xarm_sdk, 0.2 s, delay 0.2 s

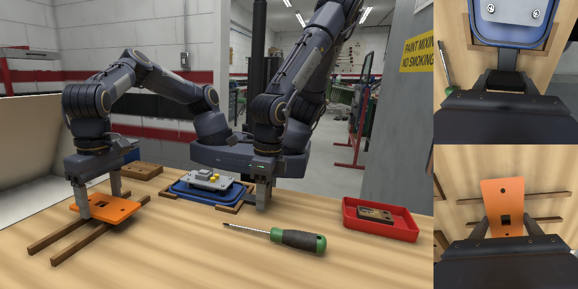R 642 -157 922, -1 0 -100, 100 1 -1, 75. L 430 159 898, 0 0 -100, -100 1 0, 64. Base. Camera 982 273 1198, -88 -39 -28, -41 91 1
right.set_servo_cartesian([642.3, -156.7, 921.5, -179.7, 0.2, 90.5])
right.set_gripper_position(580)
left.set_servo_cartesian([430.3, 158.7, 897.7, 179.9, 0.1, -90.4])
left.set_gripper_position(494)
base.move(0.0, 0.0, 0.0)

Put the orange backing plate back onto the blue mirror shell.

right.set_servo_cartesian([610.9, -134.8, 985.1, -179.8, 0.2, 90.5])
right.set_gripper_position(503)
left.set_servo_cartesian([431.2, 158.8, 896.0, 180.0, 0.0, -90.4])
left.set_gripper_position(417)
base.move(0.0, -0.1, 0.0)
